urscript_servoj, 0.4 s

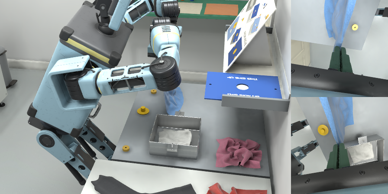R joints 130 9 -78 111 -74 98 20, 348 24 235, 0 0 -100, 99 -11 0, 2. L joints 139 59 -87 131 112 -98 -23, 364 238 232, 0 0 -100, -99 11 0, 2. Torso joints 384. Base. Camera 498 -1455 1041, -13 84 -53, 99 13 -2
servoj([2.2776, 0.1627, -1.3602, 1.9318, -1.2869, 1.7181, 0.3521]) # right
rq_move(250) # right
servoj([2.4291, 1.0257, -1.5237, 2.2796, 1.9494, -1.7141, -0.3975]) # left
rq_move(250) # left
set_torso([0.384])
set_base([0.000, 0.000, 0.0000])

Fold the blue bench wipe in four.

servoj([2.3909, 0.1700, -1.3482, 1.8824, -1.1769, 1.7214, 0.2480]) # right
rq_move(242) # right
servoj([2.5593, 1.0191, -1.5143, 2.2647, 2.0780, -1.7611, -0.3049]) # left
rq_move(244) # left
